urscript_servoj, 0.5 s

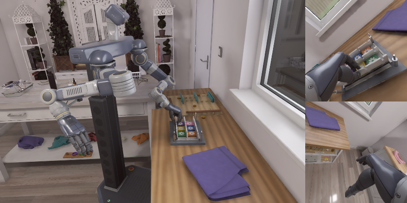R joints 45 95 97 111 -68 -110 -138, 139 -527 254, 0 0 -100, 96 -27 0, 96, tips 15 -12 123, 21 106 124, 4 106 125, -13 107 122, -28 104 102. L joints 35 42 -112 111 -3 -100 101, 382 67 85, 8 0 -100, -94 -34 -8, 0, tips 15 -39 124, 24 -54 126, 6 -55 125, -10 -42 56, -22 -42 51. Torso joints 635. Base. Camera 715 -1077 755, -36 84 -40, 93 37 -5
servoj([0.7914, 1.6617, 1.6891, 1.9421, -1.1940, -1.9277, -2.4078]) # right
rq_move(0) # right
set_thumb([0.015, -0.012, 0.123]) # right
set_index([0.021, 0.106, 0.124]) # right
set_middle([0.004, 0.106, 0.125]) # right
set_ring([-0.013, 0.107, 0.122]) # right
set_little([-0.028, 0.104, 0.102]) # right
servoj([0.6130, 0.7294, -1.9500, 1.9343, -0.0466, -1.7393, 1.7542]) # left
rq_move(254) # left
set_thumb([0.015, -0.039, 0.124]) # left
set_index([0.024, -0.054, 0.126]) # left
set_middle([0.006, -0.055, 0.125]) # left
set_ring([-0.010, -0.042, 0.056]) # left
set_little([-0.022, -0.042, 0.051]) # left
set_torso([0.635])
set_base([0.000, 0.000, 0.0000])

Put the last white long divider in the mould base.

servoj([0.7850, 1.6639, 1.6863, 1.9442, -1.1950, -1.9263, -2.4035]) # right
servoj([0.6174, 0.7320, -1.9493, 1.9073, -0.0103, -1.7124, 1.7611]) # left
rq_move(255) # left
set_thumb([0.018, -0.061, 0.116]) # left
set_index([0.021, -0.043, 0.121]) # left
set_middle([0.005, -0.045, 0.120]) # left
set_ring([-0.011, -0.041, 0.057]) # left
set_torso([0.634])
set_base([0.000, 0.000, 0.0001])
